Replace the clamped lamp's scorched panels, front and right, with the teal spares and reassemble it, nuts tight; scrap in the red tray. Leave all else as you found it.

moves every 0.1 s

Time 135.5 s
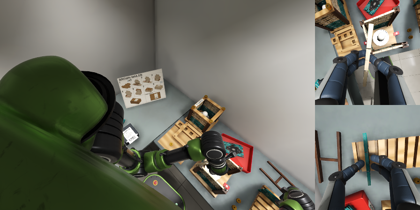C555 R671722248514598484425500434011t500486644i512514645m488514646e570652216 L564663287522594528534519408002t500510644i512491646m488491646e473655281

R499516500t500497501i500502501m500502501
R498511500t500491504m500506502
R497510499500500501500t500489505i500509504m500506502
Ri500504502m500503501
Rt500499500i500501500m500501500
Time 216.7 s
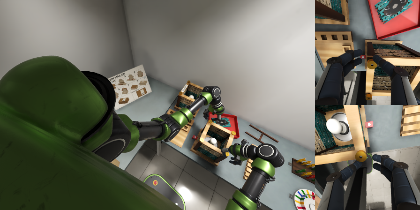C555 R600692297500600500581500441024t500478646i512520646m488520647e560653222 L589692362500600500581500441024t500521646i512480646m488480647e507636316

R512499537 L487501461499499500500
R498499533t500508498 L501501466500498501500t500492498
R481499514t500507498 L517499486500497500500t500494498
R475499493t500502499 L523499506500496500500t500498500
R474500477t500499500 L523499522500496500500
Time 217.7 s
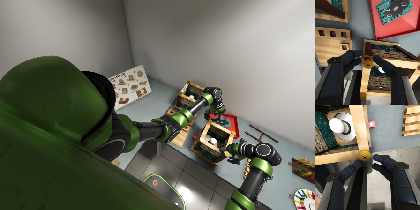C555 R600692299500600500580500441023t500479645i512520646m488518646e560653222 L589692361500600500586500448023t500521645i512482646m488480647e507637315

R515499533i500499500m500502501 L487500464500496500500m500501500
R498499532t500507499i500502501 L503501466500496501500t500494499i500499500m500499500
R481499513 L518499487500496500500t500494499
R475499493t500502500i500501500 L523499509500496500500t500498500
R474500477 L521499525500496500500
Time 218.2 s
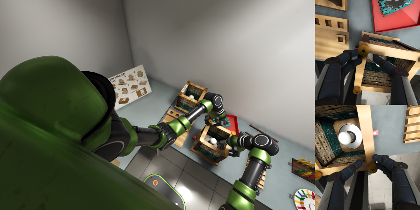C555 R600692308501600500581499441028t500480645i512520647m488529649e563651229 L589693352499600500589500454027t500521645i512472648m488481646e504641309

R477501469t500499500m500489498 L516498533500497499500i500510498
R494500471m500487497 L499498528501497499500i500512498
R511501479i500489498 L483499519501497499500m500510498
R527500501i500490498m500499500 L472500493500496499500i500501500m500510498
R530499522i500496499m500502500 L473499471500496499500i500499500m500504499
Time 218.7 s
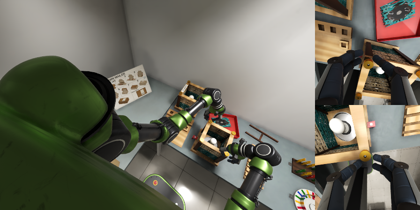C555 R600693299500600500580500441023t500479646i512520647m488518646e560653222 L588692361500600500591500459023t500521645i512482646m488480646e505638313

R515499533i500499500 L491499462500496500500m500501500
R498499531t500506499i500501500 L507501467500497501500m500499500
R482500513 L520499490500497500500i500499500
R475499493 L522499511500497500500
R474500477 L518499528500496500500
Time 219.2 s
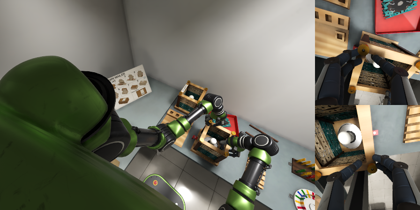C555 R600692308501600500581499441028t500479646i512519646m488529648e563651229 L590693352500600500593500464028t500521646i512471648m488481646e504641308

R477500471m500489498 L513499535500496499500i500510498
R491501476m500487498 L500498525500496499500i500514498
R504501484i500490498m500490498 L489498515502497498500i500511498m500509499
R513500501i500489498m500498500 L486500495i500502500m500512498
R512500511i500492498m500502500 L490500486m500509498
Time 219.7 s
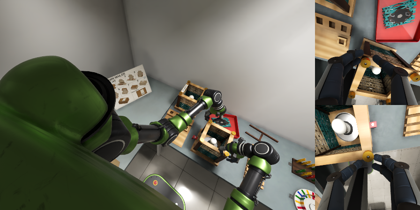C555 R597693300500600500581500441024t500479646i512522647m488517646e560653223 L591692361500600500595500468024t500521645i512483646m488477647e505639312

R507500511 L495500486i500497500m500503499
Li500498500
R500499502 Lm500500501
Lm500499500
Ri500499500 Lm500499500
hold
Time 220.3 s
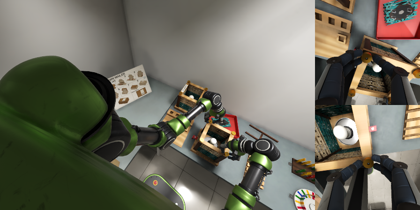C555 R600693303500600500580500441023t500479646i512518646m488520646e562652225 L589693357500600500595500469023t500521645i512480646m488480646e503641309

hold
Rt500504500i500500501m500497500 L499499499t500496500i500503500m500504500
Rt500505500i500501500m500496500 Lt500495500i500504500
Rt500505500i500501500 Lt500495500i500504500m500504500
Rt500505498i500495499m500497499 Lt500501500i500504500m500499500
Rt500517492i500486495m500487495 Lt500494498i500504499m500504499
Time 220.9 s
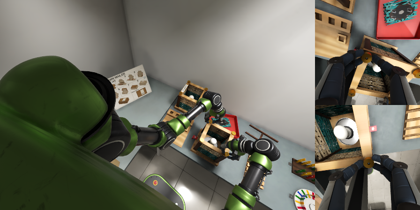C555 R600693303500600500581500441018t500483645i512518646m488518646e562652225 L589693357500600500595500469018t500518646i512484647m488482647e503641309

Rt500527484i500477490m500478490 Lt500481492i500513495m500514495
Rt500530483i500475489m500475489 Lt500471484i500520490m500522490
Rt500529483 Li500520491
R499499498500501500500i500477490m500475489 L499499499500501500500t500471483i500522489m500523489
R499499498500508500500i500479491 L498499499500507500500t500471483i500523489m500524489
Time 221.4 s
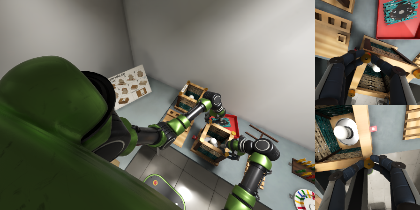C555 R600693303500600500580500440013t500485644i512514645m488517646e561652225 L589693356500600500595500468013t500515644i512485646m488485646e503641309

R499499498500515500500 L498499499500515500500
R499499498501521500500 L498499499500521500500
R499499498501524500500 L498499499500524500500
R498500497500525500500t500528484i500482491m500473487 L498499499500524500500
R497500497500525500500 L498499499500525499500
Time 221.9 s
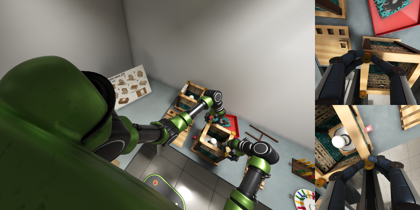C555 R600693303501600500559500419011t500486643i512509644m488518646e558653222 L589693356499600500581501442013t500515644i512485646m488485646e506638312

R497500497500525500500i500486493m500472487 L498499500500525499500
R497500497500525501500 L498499500500525499500
R496500497500525501500t500527485i500488495 L498499500500525500500
R496500497500524500500i500490495m500470486 L498499500500524500500
R495500497500520500500 L498499500500520500500
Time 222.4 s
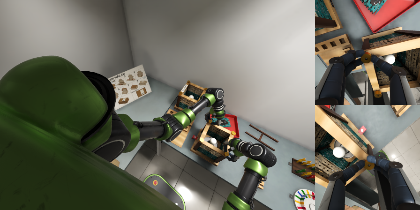C555 R601693304500600500529500404010t500486643i512507643m488519646e555654218 L588693356500600500557500418013t500515644i512485646m488485646e510634316

R495500497500515500500 L498499500500515499500
R495499497500512500500 L498499500500511499500
R495500498500510500500i500493497m500469485 L498499500500510499500
R494500498500509500500 L498499500500509500500
R494500498500510501500 L498499500500510500500
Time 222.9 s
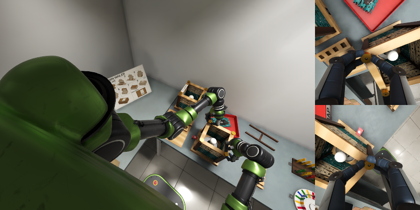C555 R601693304501600500515500401010t500486643i512506643m488520646e554654217 L588693356500600500545500411013t500515644i512485646m488485646e512632318

R495500498500514501500 L498499500500514500500
R495500498500518501500 L498499500499518499500
R494500498501515500500 L498499501499516499500
R494500498501510500500
Ri500495498m500468484
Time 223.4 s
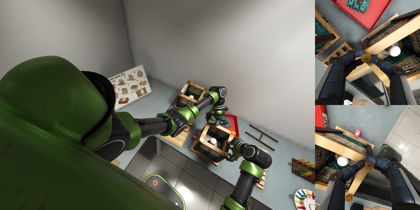C555 R601693304501600501498501400008t500486643i512503642m488520646e552655215 L588693356500600499529499404013t500515644i512484646m488485646e515628320

hold
R494500499i500502501m500467483
hold
R498499500500500500500 L498499500500500500500
hold
hold
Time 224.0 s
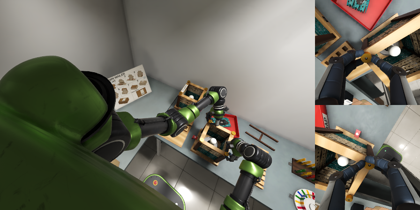C555 R601693304501600500498500400008t500487643i512503642m488521646e553655216 L588693356500600499529499404013t500515644i512484646m488486646e515628320

hold
R499499500500500500500i500502502m500465482 L498499500500500500500
hold
hold
hold
R499499500500500500500 L499499499500500500500t500471484i500525488m500522489
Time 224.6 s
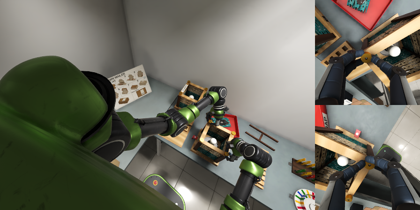C555 R601693304501600500499500400008t500487643i512503642m488521646e553655216 L589693356500600499530499405013t500515644i512484646m488486646e515628320

hold
hold
Ri500503502m500464481
R499499499t500521489m500470486 Lt500477488i500520491m500518492
R497499498501502500500t500508497i500501501m500488496 L498499500500503499500t500491496i500508497m500507497
R495499497501504501500t500499500i500501500m500501500 L499498501500504499500t500501500i500499500m500499500
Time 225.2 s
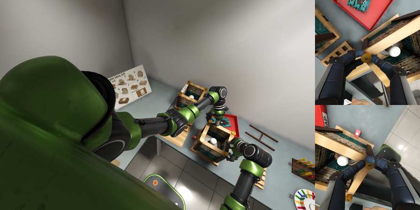C555 R602693304501600499499499400008t500487643i512503642m488522647e553654216 L589693356500600499530500405014t500516644i512484646m488485646e516628320

R494500497t500498500i500502500m500501500 Lt500502500i500498500m500498500
Rt500497500i500504500m500502500 Lt500502500i500497500m500497500
Rt500497500i500506501m500503500 Lt500503500i500496500m500497500
Rt500488501i500524504m500510500 Lt500511500i500490500m500489500
Rt500487501i500531505m500508500 Lm500488500
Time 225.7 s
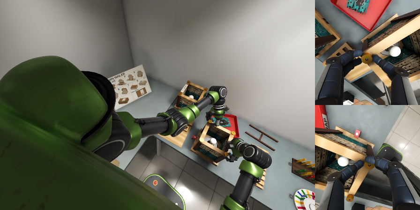C555 R601692303500600500496500400018t500480644i512504641m488527647e552655215 L588693356500600499528499404027t500522645i512478646m488479646e515628320

Rt500490501i500536506m500503500 Li500493500m500492500
Ri500535505m500499500
R498499499i500510502m500498500 Lt500501501i500498501
R499495500i500495500 L499495500
R500490500i500490500 L499490500
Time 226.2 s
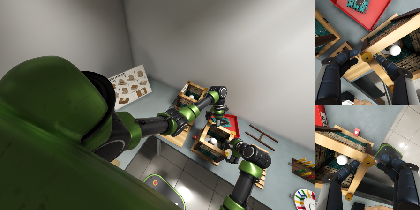C555 R600692303500600500496500400045t500471645i512537647m488530647e553655215 L589692356500600499528499404042t500530645i512471647m488471646e516628320

R500482499 L499482500
R501477498500499500500i500496500 L498477500501499500500
R505477495500495500500 L494477501501493500500
R512481491500489500500 L489482504500486500500
R523484484500482499500 L482487509500477500500
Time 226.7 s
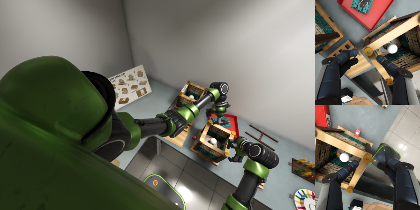C555 R602685302500600500501500400042t500471645i512529647m488529647e554654217 L587685357500600500534500406042t500530646i512471647m488471646e514630319

R532486478500477500500 L477489514500470500500
R536488476500476500500 L471490517500465500500
R534489477500477500500 L469490519499463500500
R527492481500482500500 L470491518499465500500
R518494486500487500500 L473492516500469500500
